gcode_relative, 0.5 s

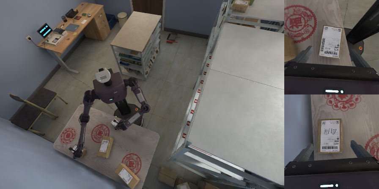R 438 -597 150, -36 -39 -85, -74 68 0, 110. L 289 -93 146, -47 -32 -82, -57 82 0, 110. Base. Camera 885 157 1748, -48 9 -87, 32 94 -8

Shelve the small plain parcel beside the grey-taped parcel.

T1 G91 G1 X4.1 Y-6.5 Z-7.3 A0.4 B0.2 C-3.9 S109.8
T2 G91 G1 X3.9 Y-2.5 Z-2.1 A0.0 B0.1 C-3.3 S109.8
